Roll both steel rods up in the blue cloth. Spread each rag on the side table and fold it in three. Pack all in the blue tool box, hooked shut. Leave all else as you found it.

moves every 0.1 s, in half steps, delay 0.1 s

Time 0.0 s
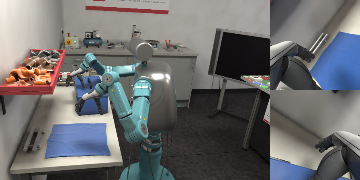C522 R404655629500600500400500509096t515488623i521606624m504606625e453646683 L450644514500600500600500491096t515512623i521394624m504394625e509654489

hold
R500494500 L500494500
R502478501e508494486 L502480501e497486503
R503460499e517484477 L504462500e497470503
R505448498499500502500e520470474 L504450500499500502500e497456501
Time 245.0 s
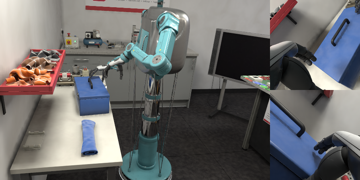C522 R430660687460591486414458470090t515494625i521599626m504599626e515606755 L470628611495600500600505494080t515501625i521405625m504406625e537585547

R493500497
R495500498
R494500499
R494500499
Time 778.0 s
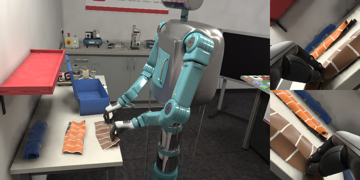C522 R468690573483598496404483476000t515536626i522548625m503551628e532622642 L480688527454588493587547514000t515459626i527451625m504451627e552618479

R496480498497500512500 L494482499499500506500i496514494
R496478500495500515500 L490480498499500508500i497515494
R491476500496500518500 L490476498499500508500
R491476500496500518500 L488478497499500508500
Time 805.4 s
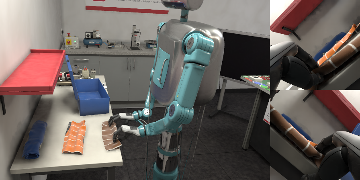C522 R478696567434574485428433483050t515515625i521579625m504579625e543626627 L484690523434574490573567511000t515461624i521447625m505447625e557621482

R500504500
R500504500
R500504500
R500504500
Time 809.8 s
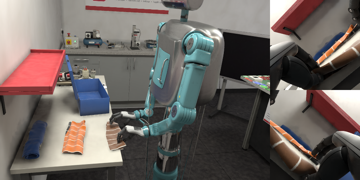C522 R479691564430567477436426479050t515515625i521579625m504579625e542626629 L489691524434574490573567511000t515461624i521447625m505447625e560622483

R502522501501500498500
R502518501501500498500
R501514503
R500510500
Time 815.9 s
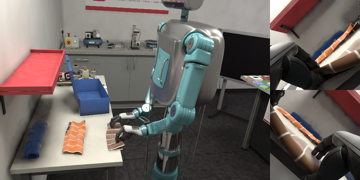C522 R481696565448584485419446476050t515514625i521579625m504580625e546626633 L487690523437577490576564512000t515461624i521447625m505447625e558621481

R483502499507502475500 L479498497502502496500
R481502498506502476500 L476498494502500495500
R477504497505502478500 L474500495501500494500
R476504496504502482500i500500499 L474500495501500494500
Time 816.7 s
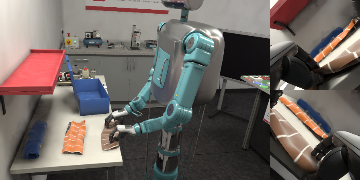C522 R475694563469595492409468476048t515514625i521578625m504577624e543626632 L479690522442581491580559513000t515461624i521447625m505447625e554620480

R499510502502500496500i500501500m500503502
hold
Rm500503502
Rm500503502
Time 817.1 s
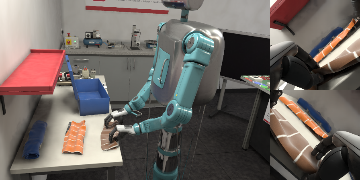C522 R475694563469595492408468476049t515514625i521579625m504578625e543626632 L479690522442581491580558513000t515461624i521447625m505447625e554620480

Rm500503502
R501504503 L500498500t502486495i500509496m500503498
R505496504 L502492501t501498498i500499499m500495499
R509490504 L508486501t501511500i500487500m500487499
R518486504 L514486504t500516501i500484500m500484500
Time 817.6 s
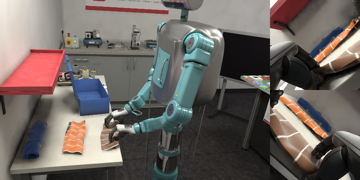C522 R475693564470595492408469476050t515514625i521579625m504581627e543626633 L479689522442581491580558513001t515460623i521446625m504444625e554620479

R527486503m500499499 L521488503t500517502i500484501m500487501
R531490505m500498499 L526490505t500509501i500492500e508498491
R524494506m500498499 L524494504
R512496503m500499499
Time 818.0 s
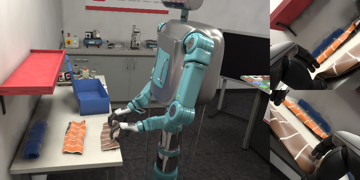C522 R481691564471595492408470476050t515515625i521579625m504580626e547626635 L484686523442581491580558513032t515477625i521429625m504430625e556619477

hold
hold
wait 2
R504490502501496498500 L508492501499504497500t500503500i500497500m500497500
R507478503501492498500 L514484502500508496500t500509500i500491500m500491500
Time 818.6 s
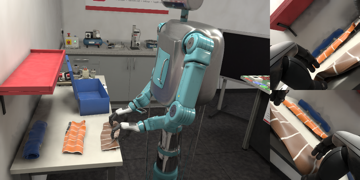C522 R482691565471595492408470476049t515515625i521579625m504579625e548625636 L484686523442581491580558513033t515477624i521429625m504429625e557619476

R507468505502488496500 L514478502500514491500
R502462505502484495500 L511474500500518489500t500506500
R497458503502480495500 L503468499499522487500
R493460501502478495500 L493466495500524485500
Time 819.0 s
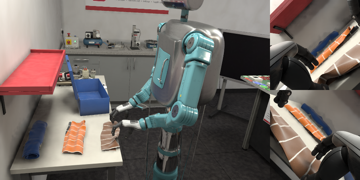C522 R483684565474596491409473468049t515515625i521579625m504579625e546624642 L487682523446584496584554505049t515485624i521421625m504421625e558616469

R487464499502476495500 L489466495500526485500
R485468500502476495500 L489468495499526487500
R485474500502478495500 L488474497498526486500e474458460
R485480500502478495500 L488482497498526484500e471458466
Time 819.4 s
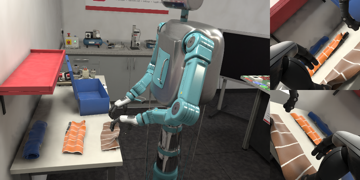C522 R481677565479597489415477452049t515515625i521579625m504579625e538621649 L486675523456589504589545489050t515486624i521420625m504420625e555608459

R485486500502476496500 L489488495498526486500e474462471
R487492501502476496500 L489492495496528489500
R489494500504478495500 L489496495495528491500
R489494500504478495500 L488496497495528491500
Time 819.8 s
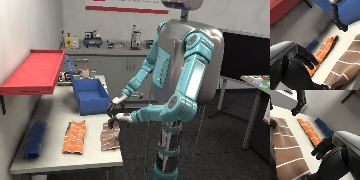C522 R478674565484598488424480438049t515515625i521579625m504579625e528617654 L484672522466594509589535471050t515486624i521420625m504420625e549600453

R489494500503478497500 L488498497495528491500
R488496501503476497500 L488498497495528491500
R490496498503476497500e448468508 L489498500495528491500
R490496498504478495500e449468506 L489498500493528490500
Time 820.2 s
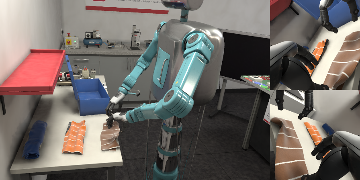C522 R476672565488599489435484426049t515515625i521579625m504579625e519612657 L482672522474596512583529452050t515486624i521420625m504420625e544594450

R490498498504478495500 L487498499492528492500
R489498500504476495500 L488498497494526493500
R489496500503476497500 L488498497495526491500
R492496499503478497500 L489498500493528490500
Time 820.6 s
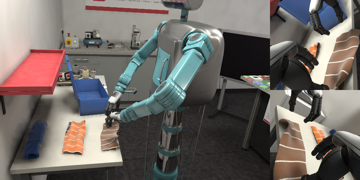C522 R474672565493599490448488415049t515515625i521579625m504579625e509606657 L480672522481598512573522435050t515486624i521420625m504420625e535586450

R492500499503478497500 L489498500493528490500
R491500500504476495500 L489498500493528490500
R492498499504476495500 L488500497495528491500
R492498499503478497500 L488500497494528493500
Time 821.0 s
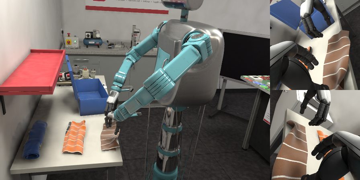C522 R473672565496600492463491408049t515515625i521579625m504579625e500599656 L478671521490599510559514420050t515486624i521420625m504420625e524577453

R495502498505478498500 L490502498493528495500
R495506498505476498500 L489504500493528497500
R495510498504476500500 L489510500493528497500
R492514499504478500500 L491514500493528497500
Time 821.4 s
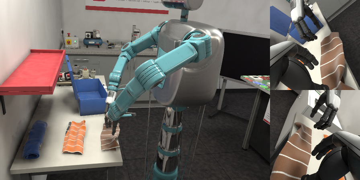C522 R471672565499600495479495402049t515515625i521579625m504579625e492592652 L476672521496600508541509409050t515486624i521420625m504420625e516572459

R495516498505478498500 L493516501493528497500
R494516499505478498500 L491518500492528499500
R496516498504480500500e486492472 L491516500494524499500
R496514498503484499500e492498479 L496514500495520498500e493516521
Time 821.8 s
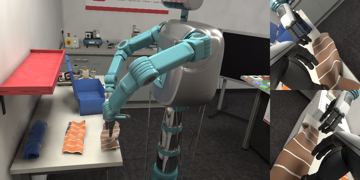C522 R470675564500600499495499400049t515515625i521579625m504579625e487588646 L474675521498600503522503402050t515486624i521420625m504420625e511571467

R498510499503488499500 L497510501496514498500
R501506498500492500500 L498508499498508499500
R501502498 L498502499500504500500
hold
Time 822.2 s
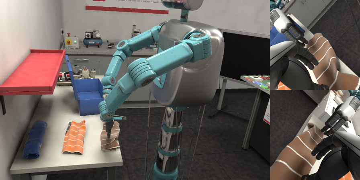C522 R469678564500600500505500400049t515515625i521579625m504579625e486588643 L473677521500600500511500401050t515486624i521420625m504420625e509574471

hold
hold
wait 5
R500506500500498500500 L500506496t500496500i500504500m500504500
R500512500t501505499i500497500m500498500 L502512490t500494499i500502500m500501499
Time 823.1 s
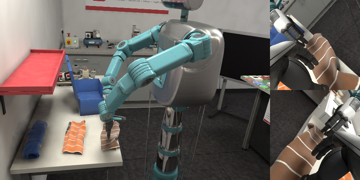C522 R469678564500600500505500400049t515515625i521579625m504579625e486588643 L473677521500600500510500401050t515486624i521420625m504420625e509574471

R500518500498496499500t500502500i500498500 L505520485502502501500t500497500m500502500
R498524499498494499500t500504500i500498500 L504526482t500497500i500501500
R500532500498494499500t501510499i500494500m500496500 L504534486503500499500t500492499i500506500m500503500
R501534498t500501500i500499500m500499500 L501536492t500499500i500501500m499500500
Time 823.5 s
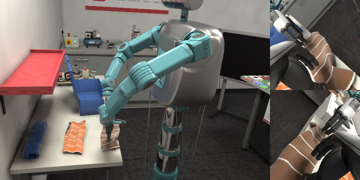C522 R469681564501600499508499400045t515517624i521577625m504577625e488592641 L474681518500600501509501400044t515481624i521423625m504423625e511578470

R502534501t500507499i500495500m500497500 L502534496t500502500i500501500m500501500
R502528501t499496500i500502500m499500500 L499528497
R502522501 L500520500
R498514499m500501500 L500514500
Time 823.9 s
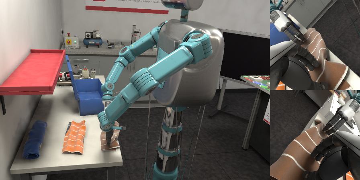C522 R470688564501600498509498400036t515523624i521573625m504575625e491597638 L474688516500600502510502401041t515480624i521425625m504424625e513585473

hold
R500502500
L500500500
hold
hold
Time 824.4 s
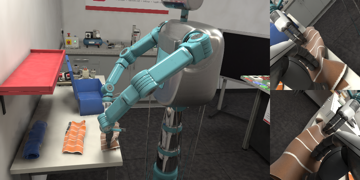C522 R470690564501600498509498400041t515519624i521575625m504576625e492599637 L474690517500600502510502401041t515481624i521425625m504424625e514587474

R500504500 L500506500
R500508500 L500510500
R500510500 L500510500
R500510500 L500508500
R500508500t501499501 L500508500
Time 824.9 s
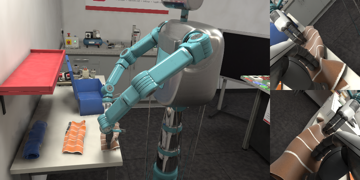C522 R469691564500600498509498400042t515519624i521575625m504576625e493600637 L474691516500600502510502401042t515481624i521425625m504424625e514588475

R500508500 L500510500
hold
L503510499502502501500
R498502499 L498502499500500500500t499501501
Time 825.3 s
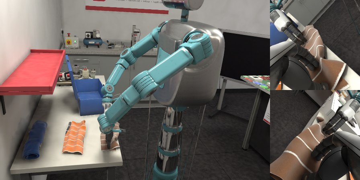C522 R469691564500600499509499400042t515518624i521575625m504576625e492600636 L474691517500600502510502401042t516481624i521425625m504424625e514588476

hold
Lt499501501
Rt499500500 L500502500
hold
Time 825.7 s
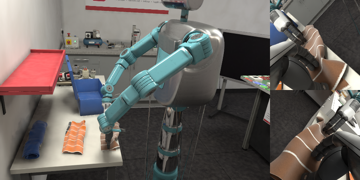C522 R469691564500600499509499400043t516518625i521575625m504576625e492599636 L474691517500600501510501401042t516482625i521425625m504424625e514588476

Rt498500500
R500502500500500500500t498501500 Lt499501500
R500504500504500500500 L498506499498500499500
R500506500506500501500
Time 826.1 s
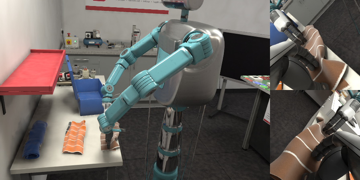C522 R469691564500600499509499400042t515518625i521575625m504576625e492599636 L474691517500600501510501401042t515482625i521425625m504424625e514588476

R500506500 L500506500496500500500t498500499
R500506500504500502500
hold
hold
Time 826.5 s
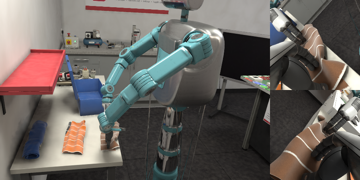C522 R469691564499600503509503400042t515518625i521575625m504575625e491598635 L474691517500600499510499401042t514482624i521425625m504424625e513587476

R499508502i500500501 L499506497
R499508502501500498500m500500501 Li500499501m499500501
Lt500500501
Rt499501499i500501500
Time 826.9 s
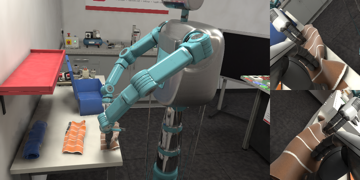C522 R469691563500600502509502400042t515518625i521574626m504575625e491598634 L474691517500600499510499401042t514482624i521425625m504425625e513588476

hold
R500508504500500500500 L499506497500500500500t501499500i500498500
R500508504497500501500i500502500m500501501 L499506497502500501500
R500508504496500498500
Rm500501500 L501508498
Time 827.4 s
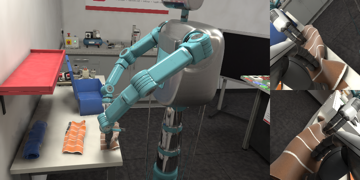C522 R469692563500600501509501400041t514519624i521575625m504575625e492599635 L474691517500600500510500401042t515482625i521425625m504425626e513588476

R499508502t500500501m499502500
L501508498501500498500t501500500m500500499
Rt501500501
Rm500501501
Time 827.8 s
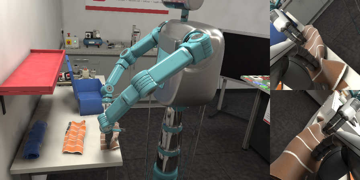C522 R469691564501600500509500400042t515519624i521576625m504576625e492599635 L474691517500600500510500401042t515482624i521425625m504424626e513588476

Ri500499500
R502508501t500504500i500496500m501496500 L500506500t501496500i500504500m500504500
R503508499t500505500i500495500m500495500 L501506503t500495500i500505500
R502506496i500495500m500495500 L500508504i500505500m500504501
R502506496500500500500t500505500i500495500m500495500 L500508504t500495500i500505500m500504501
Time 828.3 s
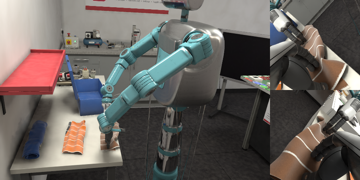C522 R469691563500600500509500400039t515519625i521573625m504573625e492599635 L474691517500600500510500401038t515480624i521426626m504427625e513588476

R502506496t500505500i500495500m500495500 L500508504i500506500m500504500
R502506495t500506500i500495500m500495500 L500508504t501495500m500505500
R502506495i500495500m500495500 L502506505t501495500i500506500m500506500
R502508495t500502500i500495500m500495500 L502508505t501495500i500506500
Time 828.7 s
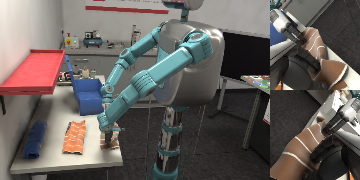C522 R469691562500600501509501400031t515522625i521568625m504568625e492599634 L473691518500600500510500401031t515478625i521431626m504432625e513588477

R502508495i500494500m500494500 L501508507t500494500i500506500m500506500
R502506495i500494500m500494500 Lt500498500i500507500m500506500
R502506496i500493499m500494499 L500508504i500507500m500506500
R502506496i500493499m500494499 L500508504i500507499m500506499
